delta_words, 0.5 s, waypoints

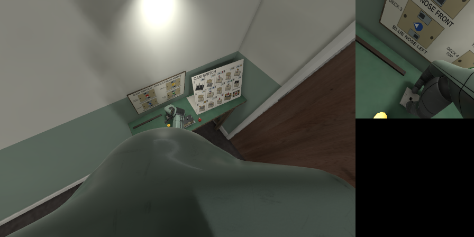R -73 943 501, -1 100 1, -50 -1 87, 11, tips 19 34 149, 20 77 150, 8 52 80, -13 49 71. Camera 965, 0 89 45, 100 0 0

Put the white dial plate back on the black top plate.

R right 13 up 29 near 1 tipaway 0 close 11t500508498i501491498m500501497r500503496
